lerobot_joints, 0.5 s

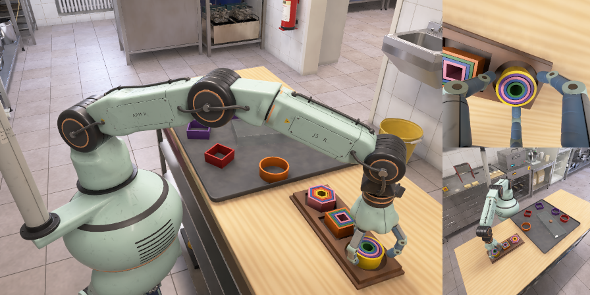R joints 157 71 44 6 68 58, -680 -286 48, -5 -7 -100, -79 61 0, 79, tips 0 -48 146, 41 24 146, -41 24 146. Torso joints 272. Base. Camera -838 340 705, 58 -59 -56, -72 -70 -1
{"j1.pos": 157.2, "j2.pos": 71.4, "j3.pos": 43.7, "j4.pos": 5.9, "j5.pos": 68.1, "j6.pos": 58.1, "grip.pos": 56, "thumb_x.pos": 0.0, "thumb_y.pos": -47.7, "thumb_z.pos": 146.4, "index_x.pos": 40.9, "index_y.pos": 23.8, "index_z.pos": 146.3, "middle_x.pos": -40.9, "middle_y.pos": 23.9, "middle_z.pos": 146.3, "t1.pos": 271.8, "forward.pos": 0.0, "left.pos": 0.0, "turn_left.pos": 0.0}

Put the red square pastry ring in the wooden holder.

{"j1.pos": 153.7, "j2.pos": 54.3, "j3.pos": 71.0, "j4.pos": 6.4, "j5.pos": 58.2, "j6.pos": 60.5, "grip.pos": 64, "thumb_x.pos": 0.0, "thumb_y.pos": -53.7, "thumb_z.pos": 146.4, "index_x.pos": 46.9, "index_y.pos": 26.8, "index_z.pos": 146.3, "middle_x.pos": -46.9, "middle_y.pos": 26.9, "middle_z.pos": 146.3, "t1.pos": 271.8, "forward.pos": 0.0, "left.pos": 0.0, "turn_left.pos": 0.0}
